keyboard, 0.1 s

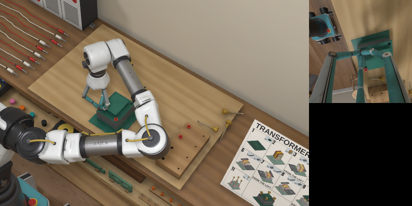R -124 1429 1033, 0 100 1, 99 0 17, 3, tips 0 -7 198, 7 4 198, -7 4 198. Base. Camera 2343, 5 80 59, 100 -6 0

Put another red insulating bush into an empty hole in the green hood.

> f1 x3
